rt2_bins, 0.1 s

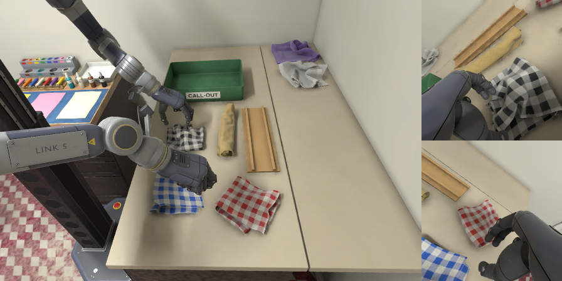R 512 -251 127, -1 10 -99, 100 6 -1, 32, tips 15 23 125, 24 70 126, 6 70 125, -10 41 66, -22 40 59. L 414 77 50, 2 0 -100, -100 0 -2, 62, tips 15 -8 124, 24 -85 126, 6 -85 125, -10 -40 66, -22 -39 59. Base. Camera 602 -631 641, -8 71 -70, 100 4 -7

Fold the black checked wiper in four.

0 128 128 128 128 128 128 170 128 128 128 128 128 128 128 128 128 128 128 128 128 128 128 129 130 131 128 128 123 91 128 128 128 128 128 128 128 128 128 128 128 128 128 128 128 128 128 128
